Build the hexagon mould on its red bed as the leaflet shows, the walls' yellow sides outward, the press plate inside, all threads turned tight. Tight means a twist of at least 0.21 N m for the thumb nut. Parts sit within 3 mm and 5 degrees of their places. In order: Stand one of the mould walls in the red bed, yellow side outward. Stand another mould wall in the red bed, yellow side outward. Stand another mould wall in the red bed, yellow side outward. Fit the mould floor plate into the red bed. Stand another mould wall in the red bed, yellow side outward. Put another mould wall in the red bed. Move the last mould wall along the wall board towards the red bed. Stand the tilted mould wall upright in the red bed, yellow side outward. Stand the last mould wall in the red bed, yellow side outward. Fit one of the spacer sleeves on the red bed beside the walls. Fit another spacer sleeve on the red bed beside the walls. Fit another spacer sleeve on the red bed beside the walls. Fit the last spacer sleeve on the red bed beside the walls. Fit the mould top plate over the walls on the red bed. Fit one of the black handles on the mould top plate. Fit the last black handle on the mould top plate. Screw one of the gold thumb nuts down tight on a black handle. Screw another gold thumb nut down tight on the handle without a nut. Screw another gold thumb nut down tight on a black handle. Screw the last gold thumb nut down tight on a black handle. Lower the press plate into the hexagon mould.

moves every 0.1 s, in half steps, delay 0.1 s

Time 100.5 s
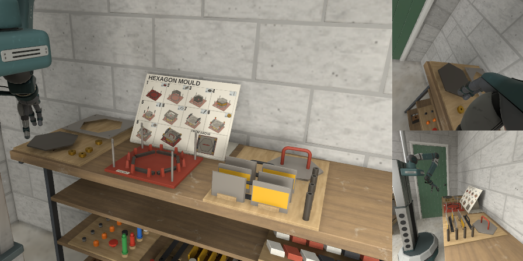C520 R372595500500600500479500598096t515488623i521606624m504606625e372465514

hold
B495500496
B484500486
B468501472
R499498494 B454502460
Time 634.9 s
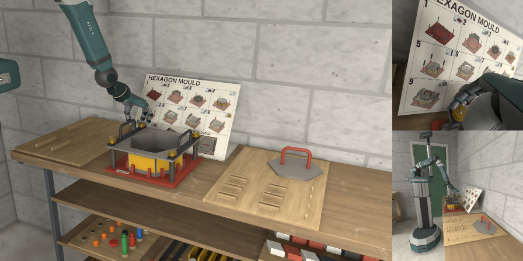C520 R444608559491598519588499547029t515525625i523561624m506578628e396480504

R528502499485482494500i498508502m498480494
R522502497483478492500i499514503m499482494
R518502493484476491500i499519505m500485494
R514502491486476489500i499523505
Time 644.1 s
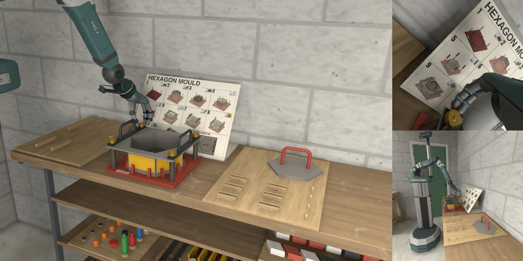C520 R448609560510599492558500581033t515523624i521571626m504571625e395481505

Rt500503500i500495500m500496500
Rt500505500i500493500m500495500
Ri500493500m500495500
R501500498506512505500t500499500i500493500m500495500
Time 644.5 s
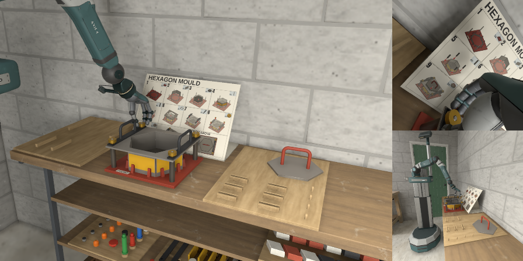C520 R447609560510599493558500581026t515526625i521566626m504567625e395481505

R504500498513526512500t500499500i500493500m500495500
R505500496518534516500i500498499m500495500
R505500494518536519500t500504499i500495498m500499499
R504500491518536519500t502520495i499486495m500495497
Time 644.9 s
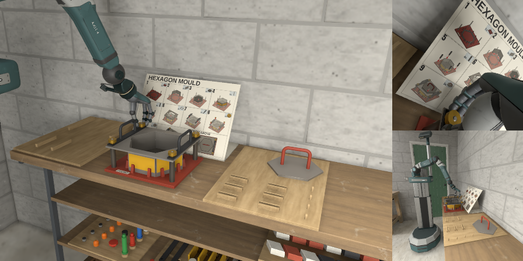C520 R448609560501600501572498570022t515525625i521561626m504562626e396481504

R504500491520536517500t504533488i498477491m500490495
R503500492514526511500t505537483i498473487m500486494
hold
R504500491t507536484m501486494
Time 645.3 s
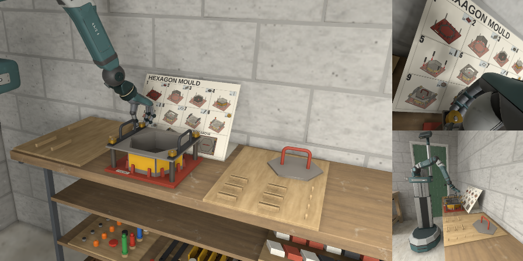C520 R448609560493599513585499553017t513529624i520559625m503563625e397482504

hold
Rt506531487i499478490m501488495
Rt502514496i499490497m500495498
Rt500499500i501500500m500501500
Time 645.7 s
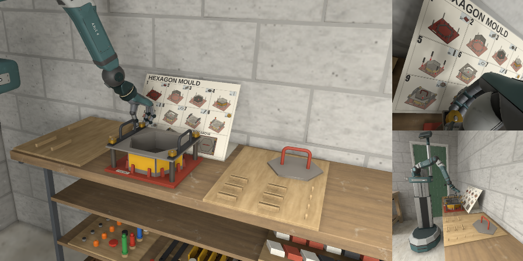C520 R448609560493599513585499553018t513528624i519560625m503563625e397482504

Rt501498500i501502500m500503500
Rt500496500i500504500m500505500
R501500496t500494500i500509499m500507500
Rt501495500i500509499m500505500
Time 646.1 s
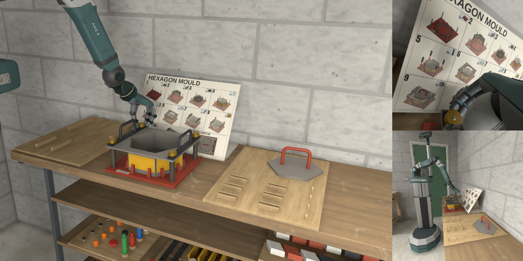C520 R448609559493599513585499553026t513525624i521565626m503567625e397482503

Rt502499500m501502500
Ri500502500
R499500502494488495500i500499500
R498500503486474489500
